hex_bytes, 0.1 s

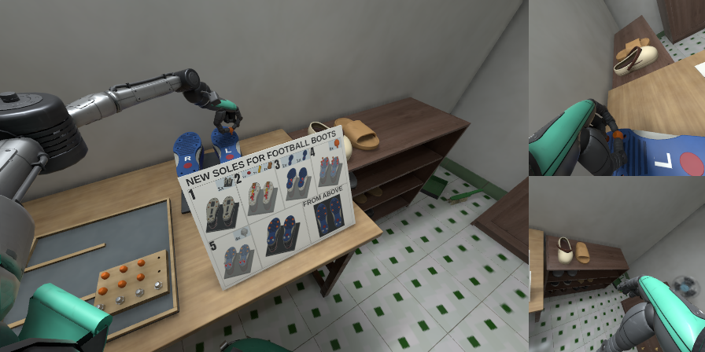R 463 5 208, 0 100 0, 34 0 94, 96, tips 15 -12 123, 21 106 124, 4 106 125, -13 107 122, -28 104 102. L -131 389 616, 1 100 -1, -71 0 -71, 4, tips 18 -33 106, 18 -59 108, 7 -45 63, -10 -42 56, -22 -42 51. Base. Head 20 39. Camera 556, -3 70 71, 100 4 0

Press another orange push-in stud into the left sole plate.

80080080080080080000080080080080080080080080080080080080080080080080B7F28167F47F07E9FFF800800800800800800800800800800800800800800800800800800800800
